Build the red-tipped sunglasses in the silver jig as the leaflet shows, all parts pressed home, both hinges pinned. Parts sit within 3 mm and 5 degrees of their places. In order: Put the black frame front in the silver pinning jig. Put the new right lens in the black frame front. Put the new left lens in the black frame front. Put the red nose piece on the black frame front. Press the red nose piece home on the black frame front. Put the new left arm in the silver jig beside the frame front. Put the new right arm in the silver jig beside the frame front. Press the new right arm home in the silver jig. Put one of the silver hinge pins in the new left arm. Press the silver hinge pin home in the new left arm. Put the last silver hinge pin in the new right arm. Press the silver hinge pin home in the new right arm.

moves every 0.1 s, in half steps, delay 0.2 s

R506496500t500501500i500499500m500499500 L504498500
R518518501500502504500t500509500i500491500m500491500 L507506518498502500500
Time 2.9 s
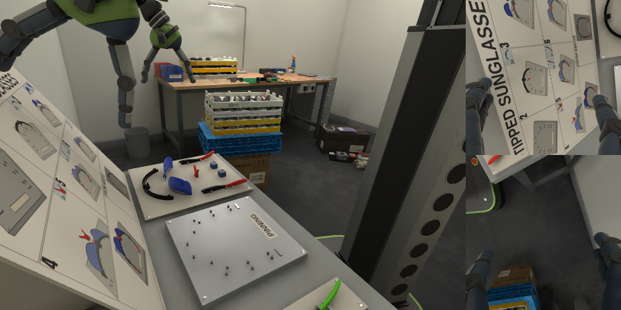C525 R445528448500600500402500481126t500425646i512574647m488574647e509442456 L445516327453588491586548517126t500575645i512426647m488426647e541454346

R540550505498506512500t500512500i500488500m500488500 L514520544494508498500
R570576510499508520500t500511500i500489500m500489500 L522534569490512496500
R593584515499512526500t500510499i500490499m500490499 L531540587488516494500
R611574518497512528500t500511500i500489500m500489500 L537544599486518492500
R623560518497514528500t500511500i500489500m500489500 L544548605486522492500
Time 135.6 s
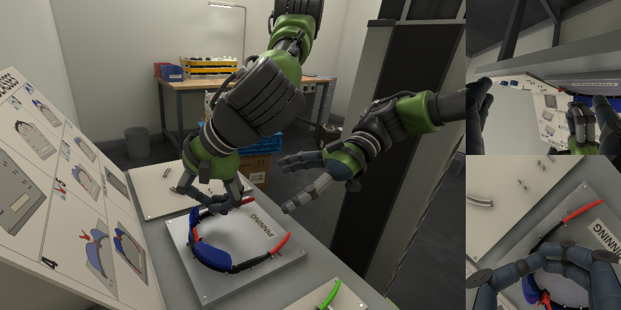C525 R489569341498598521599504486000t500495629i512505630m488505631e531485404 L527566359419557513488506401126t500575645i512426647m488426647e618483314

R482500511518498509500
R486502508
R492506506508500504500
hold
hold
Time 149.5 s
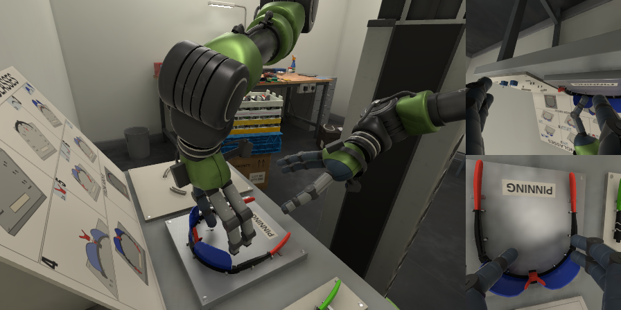C525 R495568326528595491556476421068t500458644i512543646m488543645e523482391 L527566359419557513488506401126t500575645i512426647m488426647e618483314

hold
hold
hold
R500500506500500504500t500504495i500496495m500496495
R498500510502500508500t500512485i500488485m500488485
R496500512502498510500i500489486m500489486
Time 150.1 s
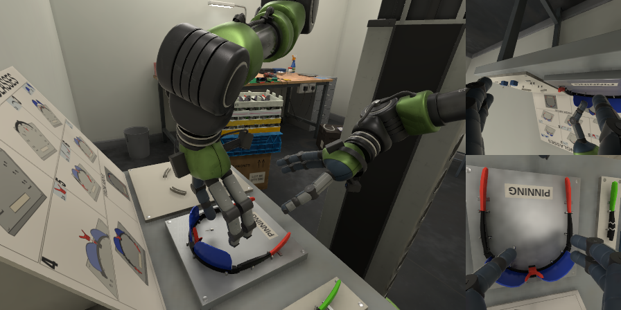C525 R495565326528595490556475421070t500456644i512543646m488543645e524482392 L527566359419557513488506401126t500575645i512426647m488426647e618483314

R496500512504498512500t500510491i500490491m500490491
R496500512504498512500t500510497i500491497m500490498
R496500512504500512500t500510499i500489499m500488500
R496500512502500510500t500513500i500487500m500488500
R496500512502500510500t500504500i500497500m500498500
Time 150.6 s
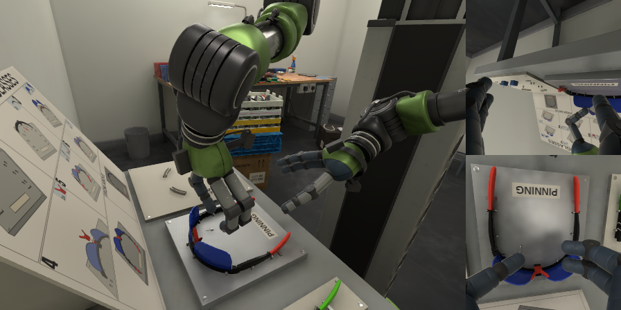C525 R494565328522597493558481421039t500471630i512527631m488527631e525483394 L527566359419557513488506401126t500575645i512426647m488426647e618483314

R496500512502498512500t500506497i500496498m500496498
R496500512504498512500t500504500i500496500m500496500
R496500512504498512500t500505497i500496498m500496498
R496500512504500512500t500511494i500491496m500491496
R496500512502500512500t500501500i500499500m500499500
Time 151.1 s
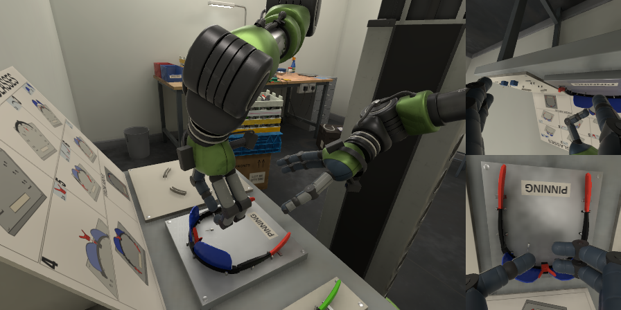C525 R493565330514599495560488421017t500483628i512517630m488517630e527483396 L527566359419557513488506401126t500575645i512426647m488426647e618483314

R496500512502500512500t500505498i500496499m500496499
R496500514502498510500t500496504i500503502m500503502
R496502514504498510500t500501500i500498500m500498500
R496508512504498510500t500496503i500501502m500502502
R496514510502500510500
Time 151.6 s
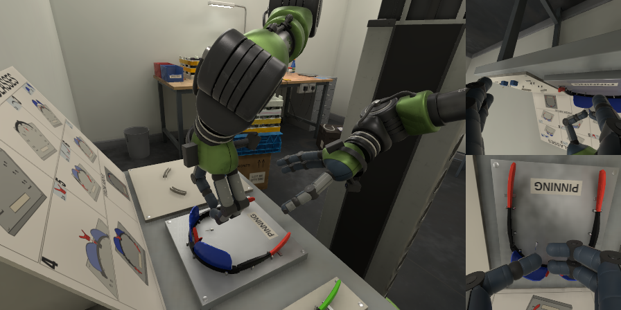C525 R492565332506600498561495421005t500490626i512512629m488511629e528484397 L527566359419557513488506401126t500575645i512426647m488426647e618483314

R498522506m500501501
R500528506
R502530502
R502528502
R502520502
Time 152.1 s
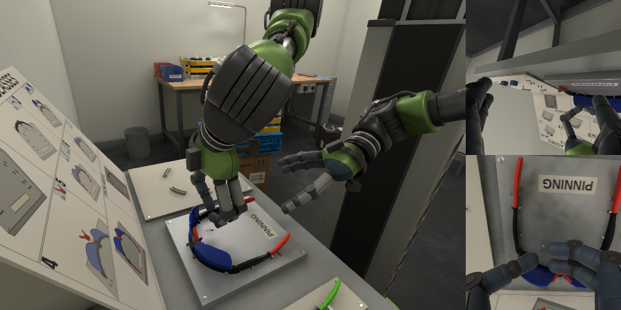C525 R491569334500600499561499421010t500486629i512513631m488513630e528484397 L527566359419557513488506401126t500575645i512426647m488426647e618483314

hold
hold
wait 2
R500504502
R500508502502504500500
R500512502
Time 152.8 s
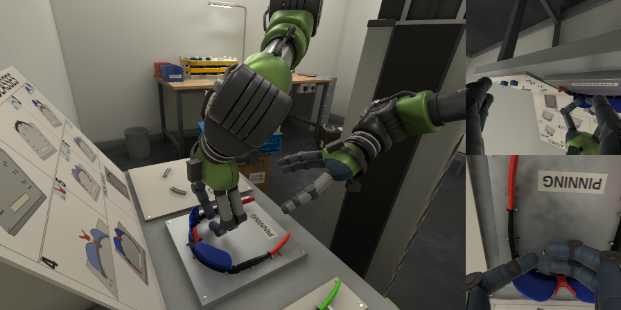C525 R491573334500600499561499421010t500486629i512513631m488513630e528484396 L527566359419557513488506401126t500575645i512426647m488426647e618483314

R502514500
R502514502
R502514502
hold
hold
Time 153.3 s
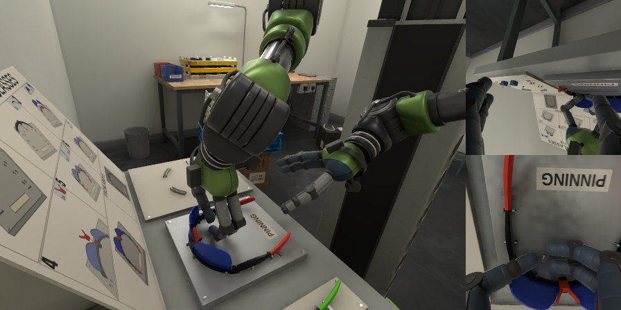C525 R491576334500600500560500420010t500486629i512513631m488513630e527483394 L527566359419557513488506401126t500575645i512426647m488426647e618483314

hold
Rt500504500i500496500m500496500
Ri500495500m500495500
Rt500504500i500495500m500495500
Rt500504501i500495500m500495500
